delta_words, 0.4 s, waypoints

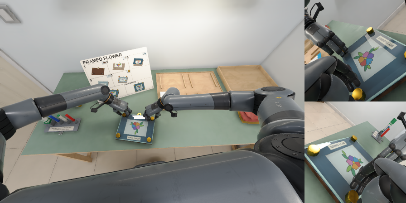R -1 666 307, 0 100 0, -99 0 -14, 25, tips 15 25 123, 25 66 124, 6 65 124, -14 43 57. L -184 664 333, 0 100 -1, -99 0 14, 26, tips 17 -26 123, 26 -69 124, 6 -69 125, -13 -42 57. Base. Head -9 57. Camera 1469, 0 84 54, 100 0 0

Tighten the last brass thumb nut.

R right 1 up 1 ccw 15 open 5t502498500i500503500m500505501r500498508 L left 1 up 1 ccw 15 open 3t500503500i500500500m500499500r500501508 B500500500
